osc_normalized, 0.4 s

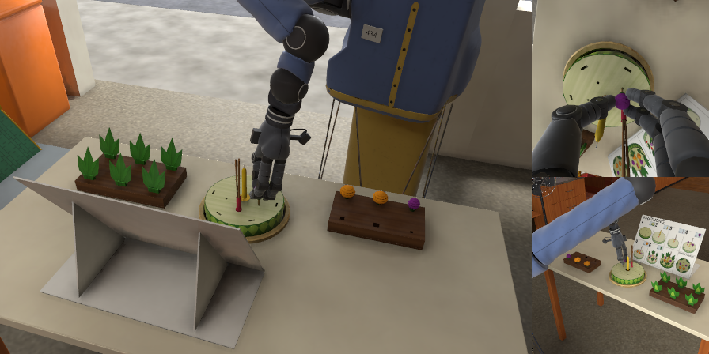R 755 -70 893, 16 -16 -98, 71 70 0, 12, tips 0 -18 176, 15 18 178, -15 16 178. Base. Camera 1451 359 1542, -69 -41 -60, -52 85 2

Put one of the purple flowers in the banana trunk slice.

[-0.003, -0.005, -0.100, 0.000, 0.000, 0.000, 1.00, 0.000, 0.000, 0.000, 0.000, 0.000, 0.000, 0.000, 0.000, 0.000, 0.000, 0.000, 0.000]
